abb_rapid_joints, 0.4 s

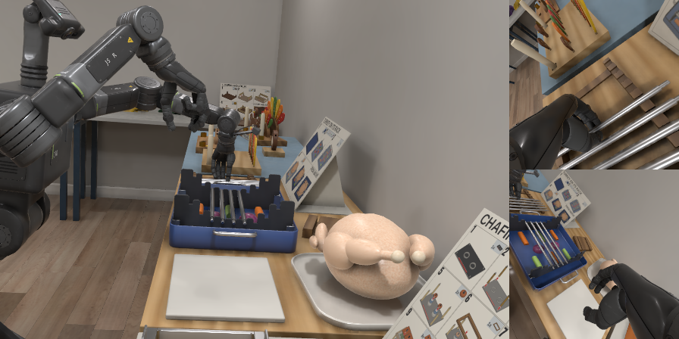R joints 112 67 -63 107 98 -93 19, 422 -292 1183, 0 0 -100, 90 43 0, 32, tips 15 23 124, 23 71 125, 7 70 126, -10 40 66, -21 39 60. L joints 108 51 -121 67 89 -82 112, 550 465 887, 4 -32 -95, 12 -94 32, 8, tips 15 -35 124, 21 -58 126, 4 -58 126, -12 -58 122, -28 -55 109. Torso joints 255. Base. Camera 487 -1456 1349, 8 97 -21, 99 -6 8
T_ROB_R: MoveAbsJ [111.7,66.7,-62.9,106.8,98.4,-93.4,19.1], vmax, fine, tool0;
T_ROB_R: g_MoveTo 32.4;
T_ROB_R: Set_thumb [14.6,23.2,124.1];
T_ROB_R: Set_index [23.3,70.7,125.2];
T_ROB_R: Set_middle [6.6,70.5,125.5];
T_ROB_R: Set_ring [-9.9,40.2,65.8];
T_ROB_R: Set_little [-21.3,39.4,59.5];
T_ROB_L: MoveAbsJ [108.2,51.0,-120.6,67.0,88.7,-82.1,112.0], vmax, fine, tool0;
T_ROB_L: g_MoveTo 7.9;
T_ROB_L: Set_thumb [15.0,-35.1,124.4];
T_ROB_L: Set_index [20.8,-57.8,125.6];
T_ROB_L: Set_middle [3.8,-58.1,125.7];
T_ROB_L: Set_ring [-12.4,-57.7,122.2];
T_ROB_L: Set_little [-28.0,-54.7,109.4];
Set_torso [255.0];
Set_base [0.0,0.0,0.0];

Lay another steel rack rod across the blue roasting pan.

T_ROB_R: g_MoveTo 32.2;
T_ROB_R: Set_thumb [14.7,23.8,124.1];
T_ROB_R: Set_index [23.3,70.6,125.2];
T_ROB_R: Set_middle [6.5,69.8,125.6];
T_ROB_R: Set_little [-21.1,39.5,59.5];
T_ROB_L: MoveAbsJ [108.9,51.2,-120.3,67.1,88.7,-83.0,111.8], vmax, fine, tool0;
T_ROB_L: g_MoveTo 0.0;
T_ROB_L: Set_thumb [16.0,-50.9,119.1];
T_ROB_L: Set_index [20.9,-50.9,122.7];
T_ROB_L: Set_middle [3.9,-53.5,124.1];
T_ROB_L: Set_ring [-12.7,-53.9,120.3];
T_ROB_L: Set_little [-27.9,-54.3,109.4];
Set_base [-0.2,0.0,0.0];
